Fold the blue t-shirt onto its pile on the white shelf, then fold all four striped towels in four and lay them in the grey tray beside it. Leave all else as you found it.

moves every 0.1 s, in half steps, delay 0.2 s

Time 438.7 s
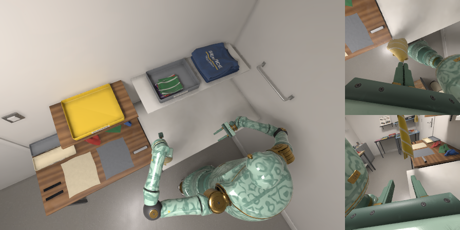C567 R601818342419537454451500587045e714799346 L504772302512599506599489486002e491743230

hold
hold
hold
hold
hold
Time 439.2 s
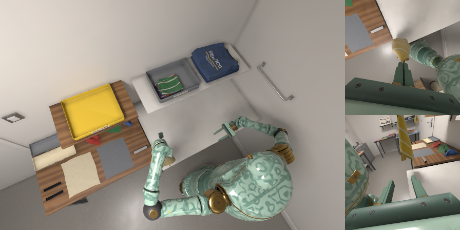C567 R601818342419537454451500587045e714799346 L504772302512599506598489486002e491743230

hold
hold
hold
hold
hold
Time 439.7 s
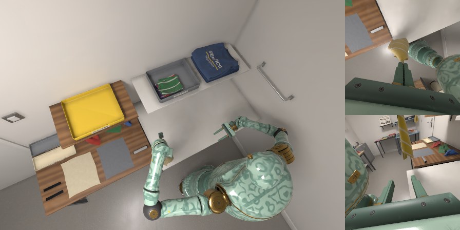C567 R601818342419537454451500587045e714799346 L504772302512599506598489486002e491743230

hold
hold
R502502503500504500500 L505500516499490498500
R503504510500508500500 L510500533496478498500
R505506513500508500500 L514500540496474498500
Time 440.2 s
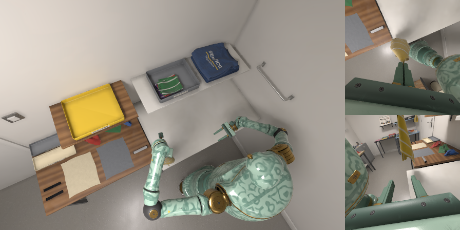C567 R601818343419537454451500587045e714799346 L504772302512599506599489487002e491743230

R505506513500508500500 L514500540498474497500
R504504511500508500500 L515500538498476497500
R503504510501510502497 L514502536498476497500
R503504510501510502500 L517502537498474497500
R504504511500508500500 L519502537498476497500
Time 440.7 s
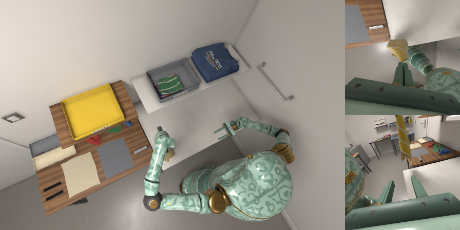C567 R602819346416537461458500591044e716798344 L508772313513599505598486511002e491741240

R504506511500508500500 L518502538496476498500
R503506512498510501500 L518502536496474498500
R504504511500510500500 L520502535498474497500
R504504511500508500500 L521502536498476497500
R504504511500508500500 L521502536498476497500
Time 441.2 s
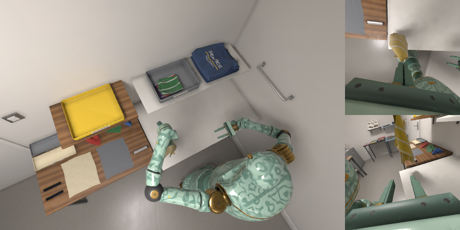C567 R603821349412536468466500594042e719798342 L513773323515599505593484534002e492739250

R503506512500510500500 L523502535498474497500
R504506511500510500500 L525502534497472495500
R504504511501508502500 L527502535494472494500
R504504511501508502500 L528504537496472493500
R504504511500510500500 L529506538497472495500
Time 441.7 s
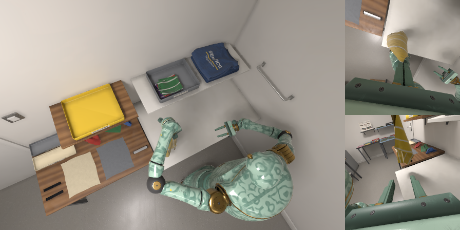C567 R604823352410536476474500597042e721798341 L519774333518598506581482556002e494737259

R504504511500510500500 L531506537497472495500
R504506511500508500500 L533504536496472493500
R504506511498508501500 L534504538496472493500
R504504511500508500497 L533506536496472493500
R504504511500510500500 L533506536496472493500
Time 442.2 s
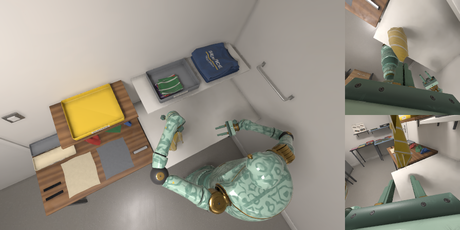C567 R605824356408536483482500598042e722798339 L527776343522597507562481576002e498735269

R506504510500510500500 L534506534496472493500
R506504510500508500500 L533504532496472493500
R504506511501508502500 L533504529497472495500
R503506512501510502500 L532504527497472495500
R504504511500510500500 L530506524496472493500
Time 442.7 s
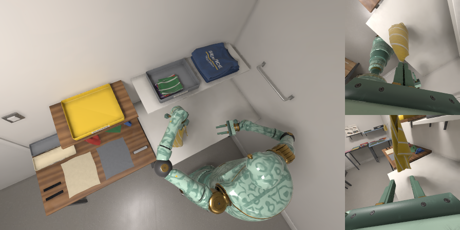C567 R606825359407536491490500599039e724797337 L536777353526596509539482590002e502734277

R504504511500508500500 L528504521498474492500
R504504511500508500500 L528504521500476493500
R504504511500508500500 L528504521502478492500
R506504510500510500500 L529504518502478492500
R506506510498510501500 L526502517502476492500
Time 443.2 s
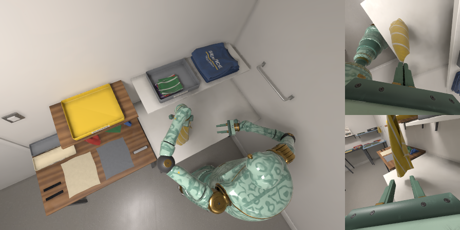C567 R607827362406535498498499600039e725798336 L544779360529595513515482597002e506733282

R504506511498508501500 L526502517499476491500
R504506511500508500500 L526504517499478491500
R504504511501510502500 L524504518502478492500
R504504511501510502500 L526502517502476492500
R504504511500508500497 L524502514502476492500
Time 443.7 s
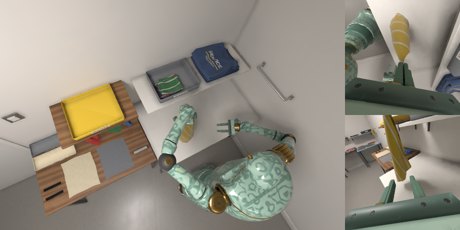C567 R608829366406535506506500600039e725798335 L551780365533592520493481598002e507733285

R506504510500508500500 L522502515502478492500
R507506512500510500500 L521504516502478492500
R505506513500510500500 L520502514500478493500
R504504511500508500500 L520502511500476493500
R504504511500508500500 L519502512502476492500
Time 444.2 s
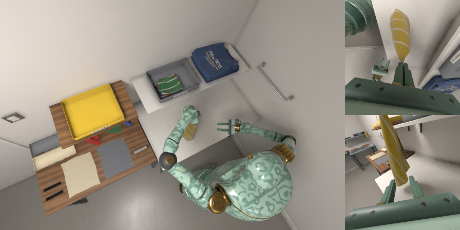C567 R610830369407534514515500599036e726799332 L557781369535589529470481594002e508733286

R506506510500510500500 L518502511502480492500
R504504507 L510500506501488495500
hold
hold
hold
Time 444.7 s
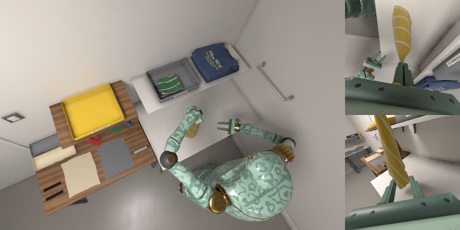C567 R611831371408534520521500598036e726801329 L562782372535587536454482587002e509733287

hold
hold
hold
hold
hold
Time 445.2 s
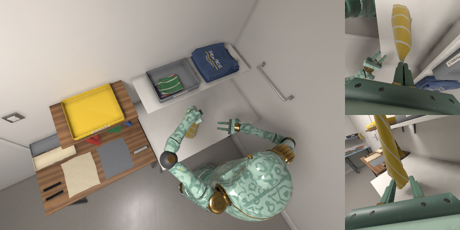C567 R611831371408534520521500598036e726801329 L561782372535587536454482587002e509733287

hold
hold
hold
hold
hold
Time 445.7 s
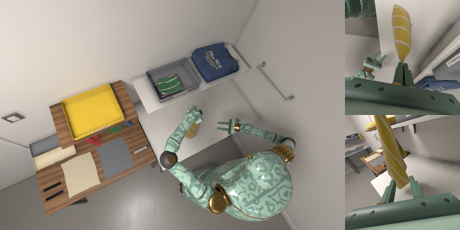C567 R611831371408534520521500598036e726801329 L561782372535587536454482587002e509733287

hold
hold
hold
hold
hold
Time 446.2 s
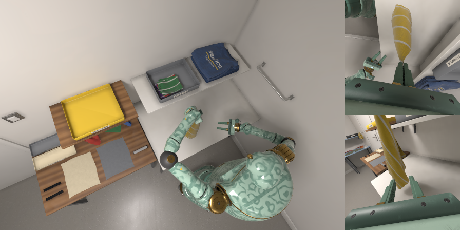C567 R611831371408534520521500598036e726801329 L561782372535587536454482587002e509733287

hold
hold
hold
hold
hold
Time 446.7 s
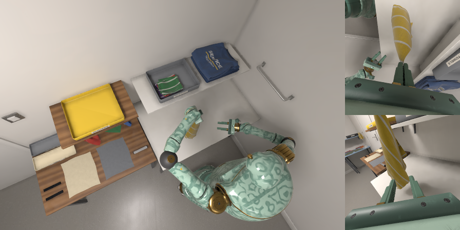C567 R611831371408534520521500598036e726801329 L561782372535587535454482587002e509733287

hold
hold
hold
hold
hold
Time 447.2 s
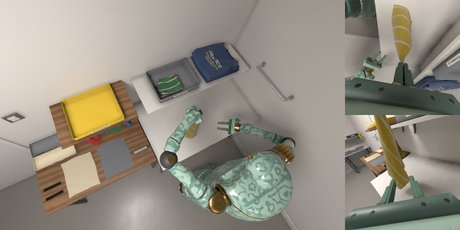C567 R611831371408534520521500598036e726801329 L561782372535587535454482587002e509733287

hold
hold
hold
hold
hold
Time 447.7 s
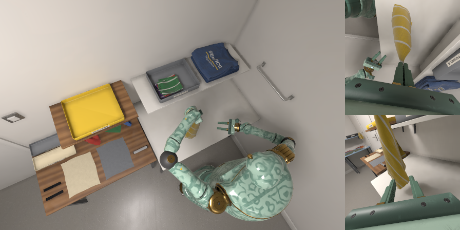C567 R611831371408534520521500598036e726801329 L561782372535587536454482587002e509733287

hold
R491498505500490500500 L503500494
R484496509499482498500 L504500486
R483496515499480498500 L505500485
R482496513499480498500 L507498484
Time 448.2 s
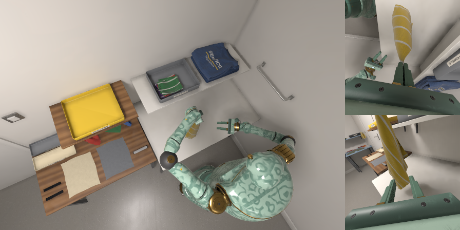C567 R609831372407534516517500599036e725800332 L562782371535587536454482587002e509733287

R483494510500480500500 L507498484
R483496510500480500500 L506498483
R482498508499480498500 L504500484
R481496507501478497500 L505500485
R481496507501478497500 L505498485
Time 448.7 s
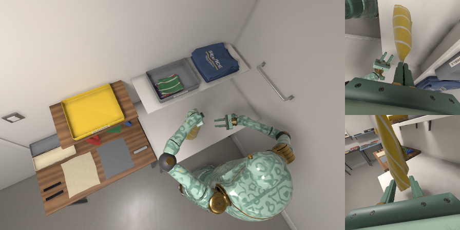C567 R605830375406535498498501600036e719800340 L563782367535587536454482587002e507732284

R481498504499480498497 L507498484
R483498503499480498497 L507498484
R483498503500480500500 L507500484
R481500504500484500500 L505500485
R480502502499488498500 L505500485498500501500
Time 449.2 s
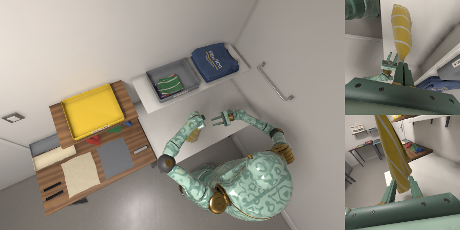C567 R600830377409537479478501598033e709802346 L565782363535587536454482587002e506731282

R479500500499490498500 L506498483
R479498500500490500500 L506500483e499484491
R479500500502490499500 L505500485e501478490
R479502500501492497500 L505498485e501480490
R478502499499490498500 L507498484e501480490
